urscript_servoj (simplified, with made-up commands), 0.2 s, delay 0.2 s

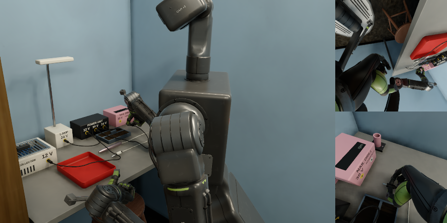R joints 18 26 32 84 -13 -93 93, 410 -630 29, 43 -4 -90, -54 -81 -22, 1, tips 18 33 107, 20 54 109, 6 45 63, -11 44 56, -23 42 51. L joints -16 13 -17 130 65 -79 128, 260 -32 98, 11 -97 19, 12 21 97, 14, tips 17 -27 106, 17 -67 107, 7 -44 74, -10 -41 66, -22 -39 59. Torso joints 426. Base. Camera -28 733 624, 16 -93 -33, -98 -18 2
right: servoj([0.3215, 0.4549, 0.5527, 1.4710, -0.2317, -1.6261, 1.6269])
right: rq_move(252)
right: set_thumb([0.018, 0.033, 0.107])
right: set_index([0.020, 0.054, 0.109])
right: set_middle([0.006, 0.045, 0.063])
right: set_ring([-0.011, 0.044, 0.056])
right: set_little([-0.023, 0.042, 0.051])
left: servoj([-0.2727, 0.2237, -0.2913, 2.2613, 1.1378, -1.3827, 2.2345])
left: rq_move(218)
left: set_thumb([0.017, -0.027, 0.106])
left: set_index([0.017, -0.067, 0.107])
left: set_middle([0.007, -0.044, 0.074])
left: set_ring([-0.010, -0.041, 0.066])
left: set_little([-0.022, -0.039, 0.059])
set_torso([0.426])
set_base([0.000, 0.000, 0.0000])

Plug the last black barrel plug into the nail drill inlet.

right: servoj([0.3277, 0.4565, 0.5500, 1.4628, -0.2353, -1.6248, 1.6300])
right: rq_move(255)
right: set_thumb([0.019, 0.042, 0.102])
right: set_index([0.021, 0.042, 0.101])
right: set_middle([0.006, 0.045, 0.062])
right: set_little([-0.022, 0.042, 0.050])
left: rq_move(217)
left: set_thumb([0.017, -0.026, 0.106])
left: set_index([0.017, -0.068, 0.107])
left: set_middle([0.007, -0.044, 0.073])
left: set_ring([-0.010, -0.041, 0.065])
left: set_little([-0.021, -0.039, 0.059])
set_base([0.000, 0.000, 0.0001])
